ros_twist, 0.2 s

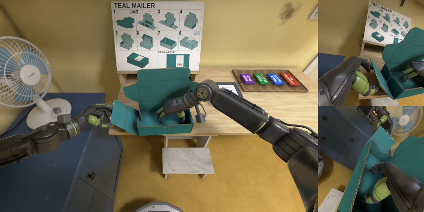R 480 -55 877, 9 0 -100, 10 99 1, 80, tips 15 -1 125, 24 94 126, 6 94 125, -10 40 66, -21 39 59. L 449 193 938, 22 -79 -58, -97 -18 -13, 45, tips 15 -16 124, 24 -77 125, 6 -77 125, -10 -40 66, -21 -39 60. Base. Head 0 49. Camera 97 2 1409, 66 0 -75, 0 -100 0

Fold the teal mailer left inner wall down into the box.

right_twist: {linear: {x: -0.001, y: 0.002, z: 0.000}, angular: {x: 0.00, y: 0.00, z: 0.00}}
right_gripper: {position: 0.078}
right_thumb: {thumb_x: 0.000, thumb_y: 0.000, thumb_z: 0.000}
right_index: {index_x: 0.000, index_y: 0.000, index_z: 0.000}
right_middle: {middle_x: 0.000, middle_y: 0.000, middle_z: 0.000}
right_ring: {ring_x: 0.000, ring_y: 0.000, ring_z: 0.000}
right_little: {little_x: 0.000, little_y: 0.000, little_z: 0.000}
left_twist: {linear: {x: 0.004, y: -0.071, z: 0.076}, angular: {x: 0.52, y: -0.09, z: 0.00}}
left_gripper: {position: 0.045}
left_thumb: {thumb_x: 0.000, thumb_y: 0.000, thumb_z: 0.000}
left_index: {index_x: 0.000, index_y: 0.000, index_z: 0.000}
left_middle: {middle_x: 0.000, middle_y: 0.000, middle_z: 0.000}
left_ring: {ring_x: 0.000, ring_y: 0.000, ring_z: 0.000}
left_little: {little_x: 0.000, little_y: 0.000, little_z: 0.000}
cmd_vel: {linear: {x: 0.000, y: 0.000}, angular: {z: 0.00}}
head: {pan: 0.00, tilt: 0.00}
